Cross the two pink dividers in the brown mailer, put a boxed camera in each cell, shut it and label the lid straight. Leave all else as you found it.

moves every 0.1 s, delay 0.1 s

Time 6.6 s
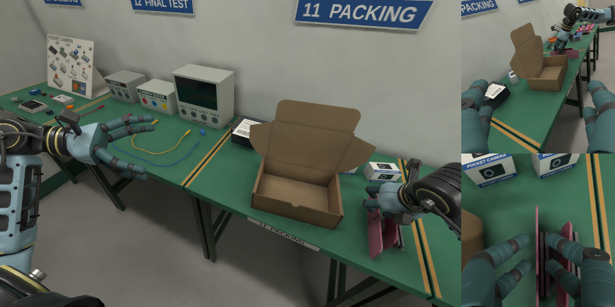C542 R598610321522587545590500455017t519483631i519517631m481517631r481483631e617587231 L453570332596522515508530405112t519566631i519434631m481434631r481566631e402607265

R500500499
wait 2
Rt500505500i500495500m500495500r500505500
hold
Rt500505500i500494500m500494500r500506500
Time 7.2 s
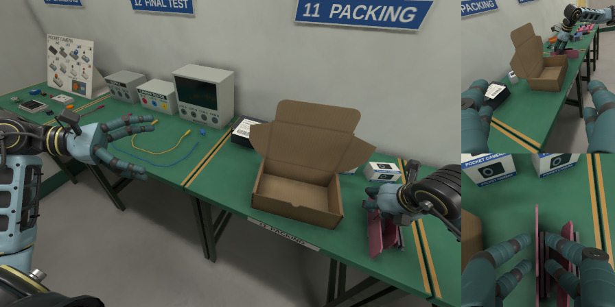C542 R598611321522587545590500456011t519487631i519514631m481514631r481486631e617587231 L453570332596522516508530405112t519566631i519434631m481434631r481566631e402607265

Rt500505500i500494500m500494500r500506500
Rt500505500i500494500m500494500r500506500
Rt500505500i500494500m500494500r500506500
Rt500501499i500498499m500498499r500502499
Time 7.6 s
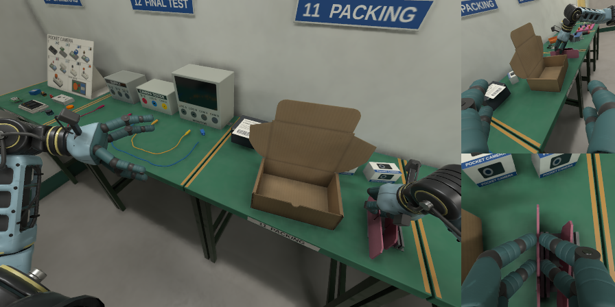C542 R598611321522587545590500456000t519492631i519507631m481508632r481492632e617587231 L453570332596522516508530405112t519566631i519434631m481434631r481566631e402607265

Rt500503498i500494497m500493497r500507497
Rt500507496i500488493m500487493r500513493
Rt500511494i500483490m500481489r500519489
Rt500505498i500492496m500490495r500510495
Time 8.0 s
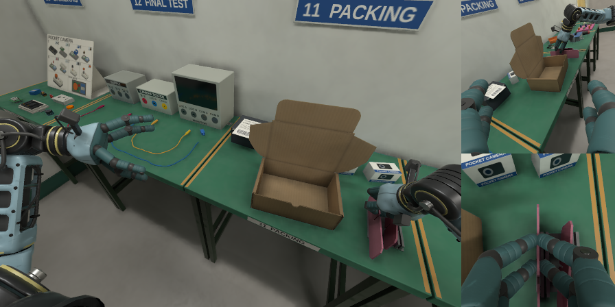C542 R598611321522587545590500456000t519494630i519505630m481507631r481493631e617587231 L453570332596522516508530405112t519566631i519434631m481434631r481566631e402607265

Rt500501500i500499499m500496498r500504498
R500498499t500499500
R500490499i500499499
R497481500500498501500t500501499i500498499
R487469501500490501500
R476461503500481500500t500506498i500492496m500489495r500511495
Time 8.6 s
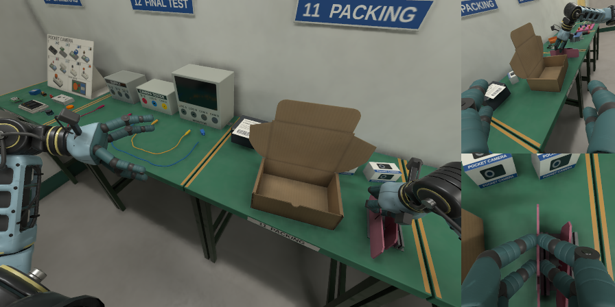C542 R598607321522587545590500457000t519492630i519506630m481508631r481492631e618586232 L453570332596522516508530405112t519566631i519434631m481434631r481566631e402607265

R465457504501471500500t500501500i500498499m500495498r500505498e497492520
R458457506501465500500m500496498r500504498
R456462507501462500500
R457470509500460500500
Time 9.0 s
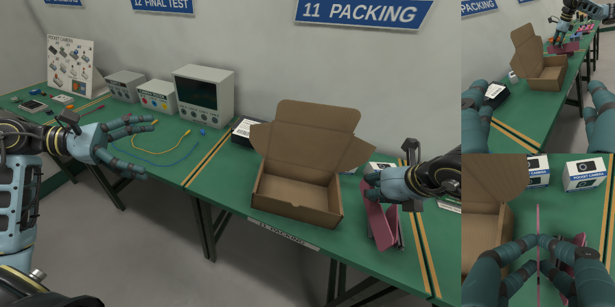C542 R586594323507587550599500487000t519493630i519506630m481508631r481492631e617583239 L453570332596522516508530405112t519566631i519434631m481434631r481566631e402607265

R461481510500460500500
R464490511500459501500t500502499i500497499
R467497513501460501500
R468501513501460501500
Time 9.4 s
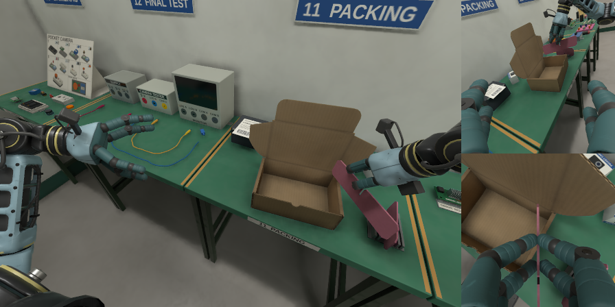C542 R573587326484587547595500532000t519493630i519506630m481508631r481492631e614581246 L453570332596522516508530405112t519566631i519434631m481434631r481566631e402607265

R466503515501460501500
R463502517500460501500t500502500e478500531
R457499521501460500500e471497538
R452496523501460500500
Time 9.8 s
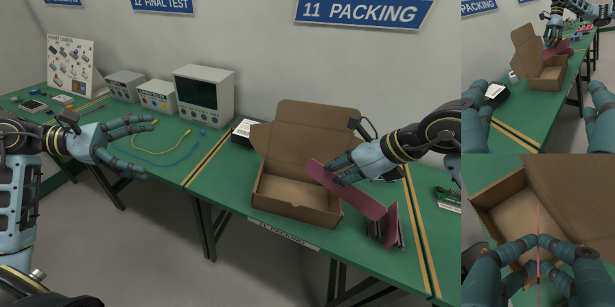C542 R561588331465587535571501570000t519493630i519506630m481508631r481492631e608581256 L453570332596522516508530405112t519566631i519434631m481434631r481566631e402607265

R450495523501463500500i500497499
R454497522501468500500
R467507515501478500500
R481515508501487500500
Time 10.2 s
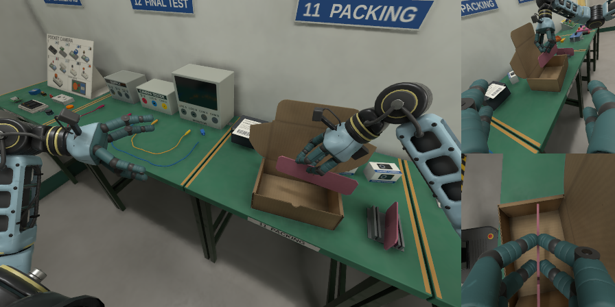C542 R545588339453587518537501593000t519493630i519507630m481508631r481492631e596577268 L453570331596522516508530405112t519566631i519434631m481434631r481566631e402607265

R493515502
hold
hold
hold
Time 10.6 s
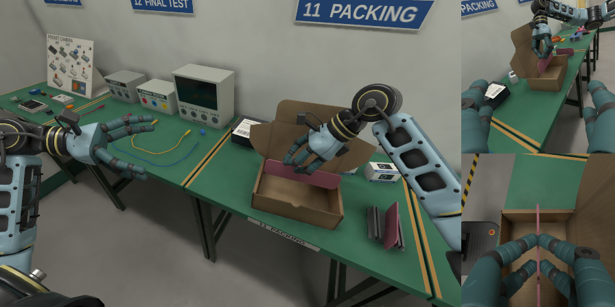C542 R542592340452586515530500595000t519493631i519507630m481508631r481492631e595578268 L453570331596522516508530405112t519566631i519434631m481434631r481566631e402607265

hold
R501499499
hold
hold
R502499499
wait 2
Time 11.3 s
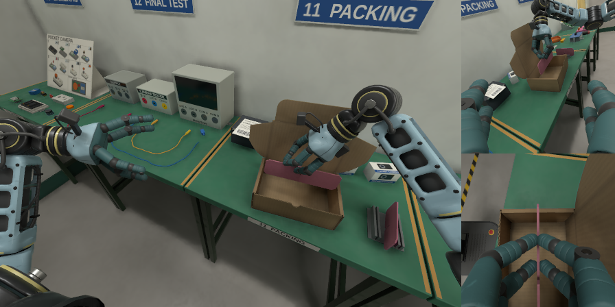C542 R542592340452586515530500595000t519493631i519507630m481508631r481492631e595578268 L453570331596522515508530405112t519566631i519434631m481434631r481566631e402607265

hold
R500506499
R500514499
R500528499
R501538499
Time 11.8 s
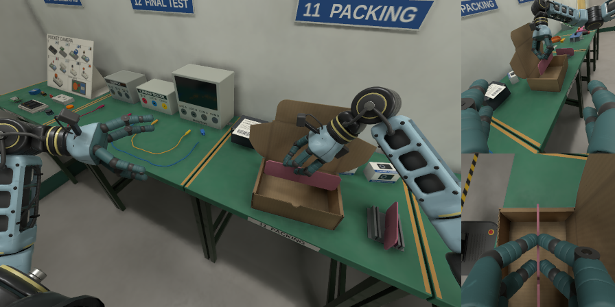C542 R542594340452586515530500595000t519493631i519507630m481508631r481492631e595580268 L453570331596522515508530405112t519566631i519434631m481434631r481566631e402607265

R501542499
R501538499
R501529499
R500521499
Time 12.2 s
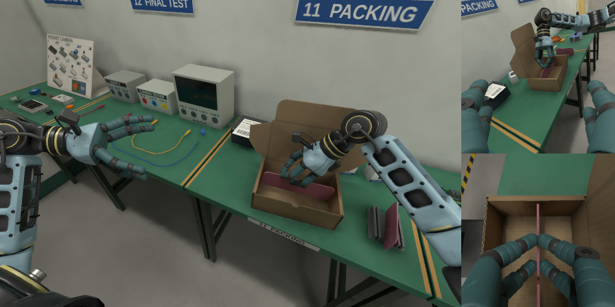C542 R542607341452586515530500595000t519493631i519507630m481508631r481492631e596585265 L453570331596522515508530405112t519566631i519434631m481434631r481566631e402607265

hold
R500505499
hold
hold
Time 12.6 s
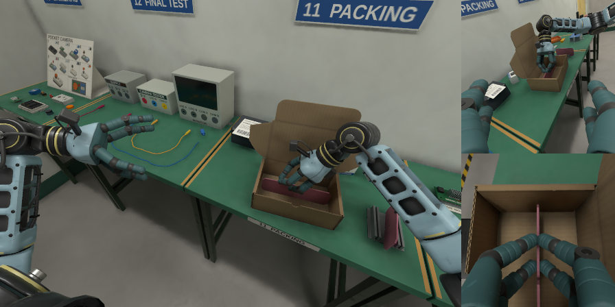C542 R542611341452586515530500595000t519493631i519507630m481508630r481492630e596586264 L453570331596522516508530405112t519566631i519434631m481434631r481566631e402607265

Rt500500499i500498499m500497499r500503499
Rt500497500i500503500m500501500r500499500
Rt500493501i500508501m500506501r500494501
Rt500492501i500509501m500508501r500492501
Rm500507500r500493500
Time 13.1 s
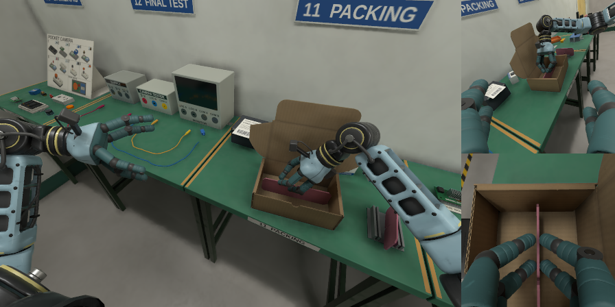C542 R542612341452586515530500595009t519487631i519512631m481512631r481488631e596586264 L453570331596522515508530405112t519566631i519434631m481434631r481566631e402607265

Rm500504500r500496500
hold
hold
hold
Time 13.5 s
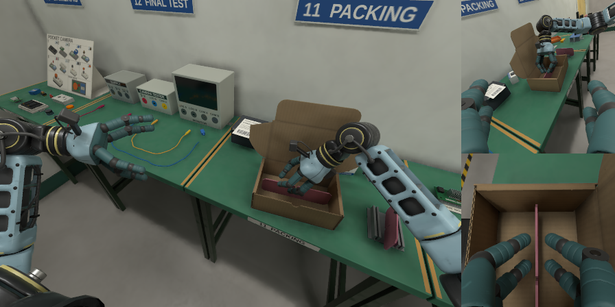C542 R542611341452586515530500595016t519484631i519516631m481516631r481484631e596586264 L453570331596522515508530405112t519566631i519434631m481434631r481566631e402607265

hold
R501491499t500499500i500501500m500501500r500499500
R502481498e499496503
R506471495500506500500
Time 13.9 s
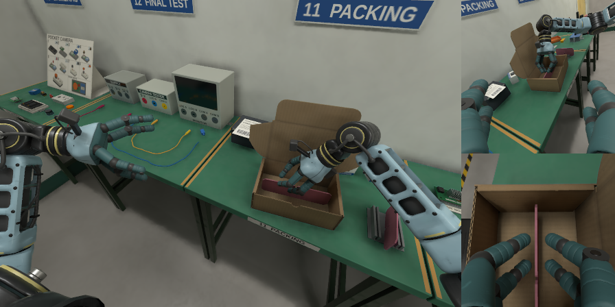C542 R542609341452586516530500595017t519483631i519516631m481517631r481483631e596585264 L453570331596522515508530405112t519566631i519434631m481434631r481566631e402607265

R512467491499514500500
R520473487498524499500
R526483483497531499500
R530491481497536499500
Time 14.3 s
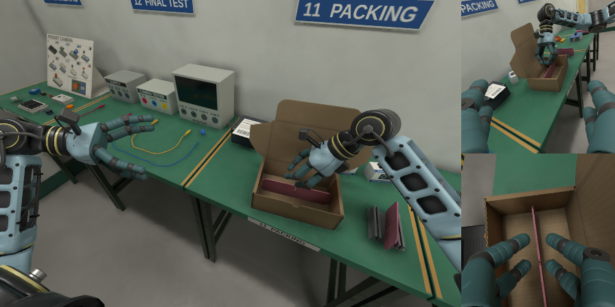C542 R548600338457587524551501586017t519483631i519517631m481517631r481483631e601584261 L453570331596522515508530405112t519566631i519434631m481434631r481566631e402607265

R532496480497538499500
R534497479497538499500e519505474
R535498479496538499500
R537499477496538499500
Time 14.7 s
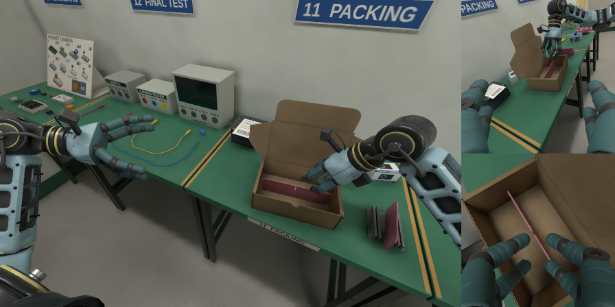C542 R559599332472589537582503557018t519483631i519517631m481517631r481483631e607586252 L453570331596522515508530405112t519566631i519434631m481434631r481566631e402607265

R539499477497539499500
R542500475497539499500
R546499474497539499500
R550499474496539499500
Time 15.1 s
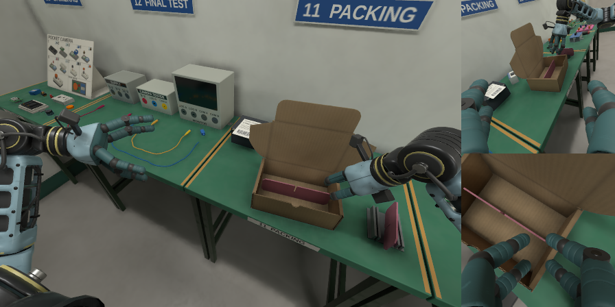C542 R572599324490590542599503517018t519483631i519517631m481517631r481483631e613586243 L453570332596522515508530405112t519566631i519434631m481434631r481566631e402607265

R553499474496539499500e514496475
R556500475496539499500e512495476
R557500476496538499500e514489476
R555502479497535499500e514484477
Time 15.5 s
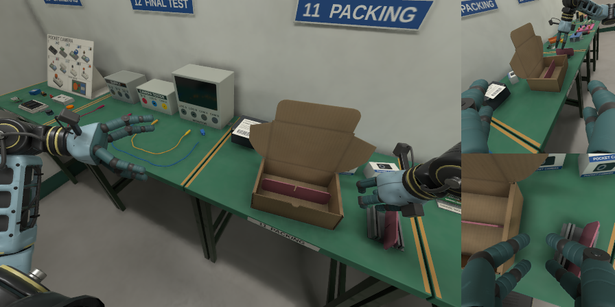C542 R591599316509592539596502473018t519483631i519517631m481517631r481483631e618584235 L453570332596522515508530405112t519566631i519434631m481434631r481566631e402607265

R549506482497531499500e512485480
R536512489498522499500
R522517495
R510514499499505499500
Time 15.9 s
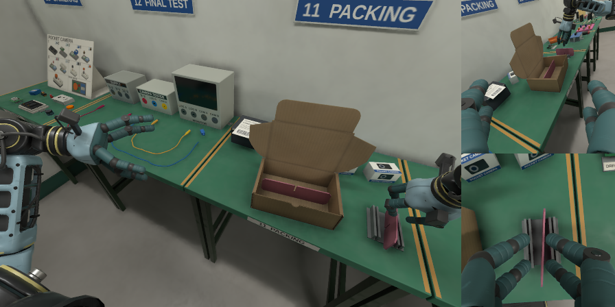C542 R604603312519593532585501447018t519483631i519517631m481517631r481483631e621580229 L453570332596522515508530405112t519566631i519434631m481434631r481566631e402607265

R504508500
hold
hold
hold
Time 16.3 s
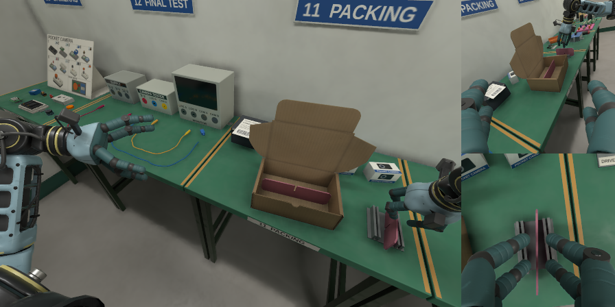C542 R605605312520593532584500446018t519483631i519517631m481517631r481483631e621580228 L453570332596522516508530405112t519566631i519434631m481434631r481566631e402607265

hold
hold
R499500500
R498500500
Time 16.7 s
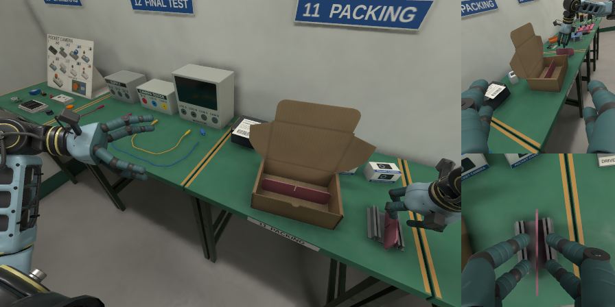C542 R605605312520593532584500446018t519483631i519517631m481517631r481483631e621580228 L453570332596522515508530405112t519566631i519434631m481434631r481566631e402607265

hold
hold
hold
hold
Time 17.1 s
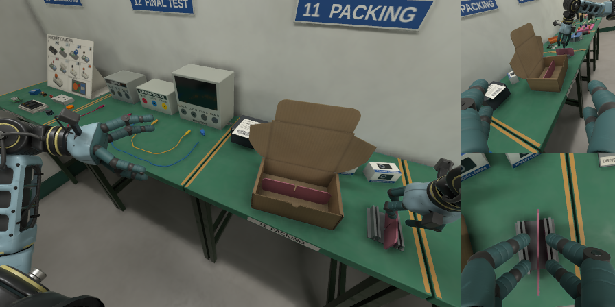C542 R605605312520593532584500446018t519483631i519517631m481517631r481483631e621581229 L453570332596522516508530405112t519566631i519434631m481434631r481566631e402607265

hold
hold
hold
hold
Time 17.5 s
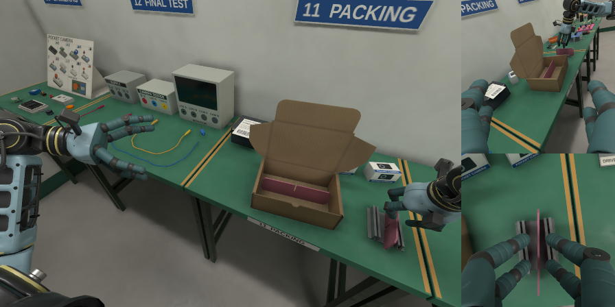C542 R605605312520593532584500446018t519483631i519517631m481517631r481483631e621581229 L453570332596522516508530405112t519566631i519434631m481434631r481566631e402607265

hold
R500500499
R500504499
R500510498
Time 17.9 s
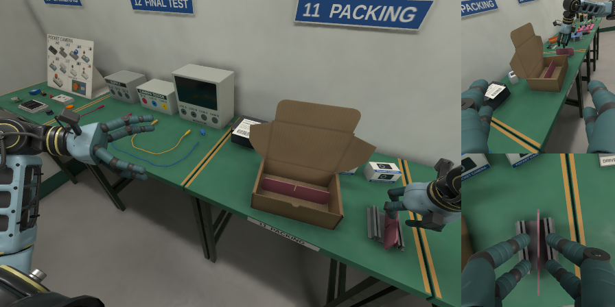C542 R605605312520593532584500446018t519483631i519517631m481517631r481483631e621581229 L453570332596522516508530405112t519566631i519434631m481434631r481566631e402607265

R500517498
R500521499
R500521499
R500518499
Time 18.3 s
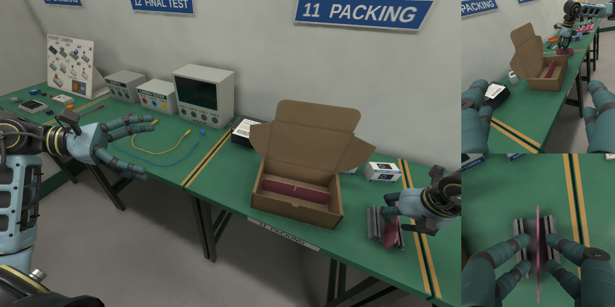C542 R605611312520593532584500446018t519483631i519517631m481517631r481483631e621582227 L453570332596522515508530405112t519566631i519434631m481434631r481566631e402607265

R500511499
hold
hold
R500500499
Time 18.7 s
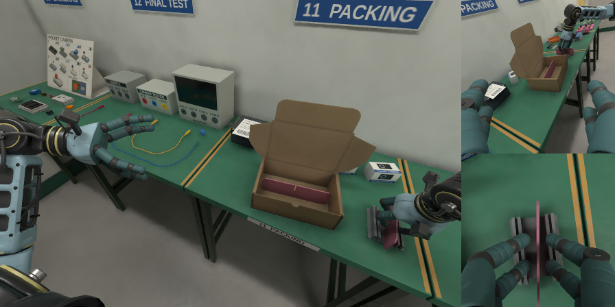C542 R605614312520593532584500446018t519483631i519517631m481517631r481483631e621583226 L453570332596522515508530405112t519566631i519434631m481434631r481566631e402607265

hold
hold
Rt500505500i500495500m500495500r500505500
hold
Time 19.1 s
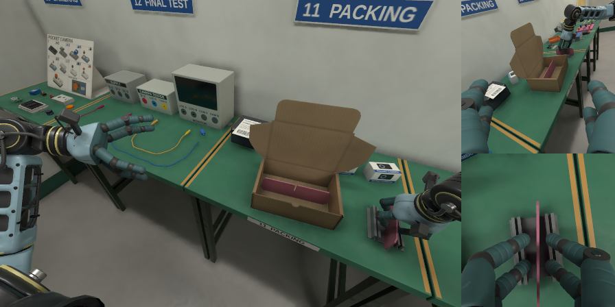C542 R605614312520593532584500446016t519484631i519516631m481516631r481484631e621583226 L453570332596522516508530405112t519566631i519434631m481434631r481566631e402607265

Rt500506500i500495500m500495500r500505500
Rt500506500i500495500m500495500r500505500
Rt500506500i500495500m500495500r500505500
Rt500506500i500495500m500495500r500505500
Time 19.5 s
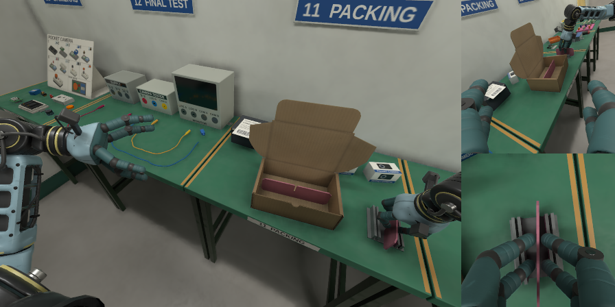C542 R605614312520593532584500446002t519492631i519510631m481510631r481490631e621583226 L453570332596522515508530405112t519566631i519434631m481434631r481566631e402607265

Rt500502500i500497500m500494500r500506500
Rt500507496i500489495m500489495r500511495
Rt500515491i500477486m500478487r500521487
Rt500521486i500468478m500469478r500530478
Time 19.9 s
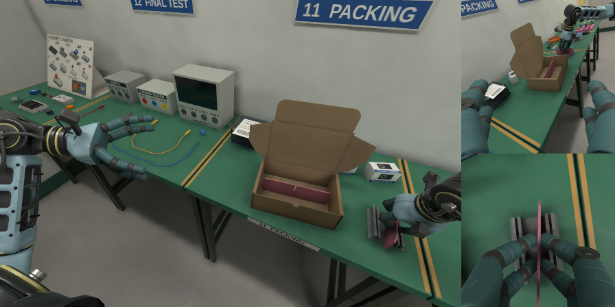C542 R605614312520593532584500446000t519494631i519508631m481507631r481493631e621583226 L453570332596522516508530405112t519566631i519434631m481434631r481566631e402607265

Rm500470479r500529479
Rt500519488i500470480m500471480r500529480
Rt500519489
hold
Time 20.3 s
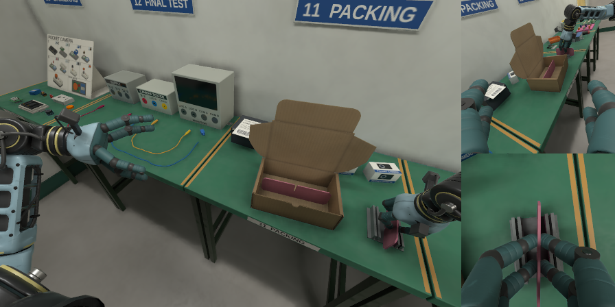C542 R605614312520593532584500446000t519495630i519507631m481506631r481494630e621583226 L453570332596522516508530405112t519566631i519434631m481434631r481566631e402607265

hold
hold
hold
hold
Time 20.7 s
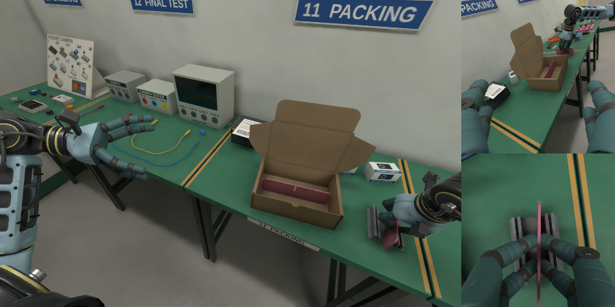C542 R605614312520593532584500446000t519495630i519507631m481506631r481494630e621583226 L453570332596522516508530405112t519566631i519434631m481434631r481566631e402607265

hold
hold
R500490499
R496480500500499500500
